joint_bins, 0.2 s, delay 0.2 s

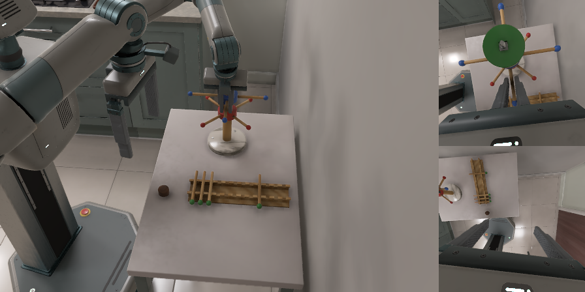R joints 133 32 -94 96 -51 105 -112, 498 -156 483, 0 0 -100, 0 -100 0, 128. L joints 120 41 -118 108 -74 90 -18, 561 287 220, -5 23 -97, 98 21 -1, 16. Torso joints 601. Base. Camera 860 -751 1082, -21 69 -69, 96 30 0

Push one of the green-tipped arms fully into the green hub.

128 128 128 128 128 128 128 255 131 126 130 126 132 131 127 32 128 128 128 128
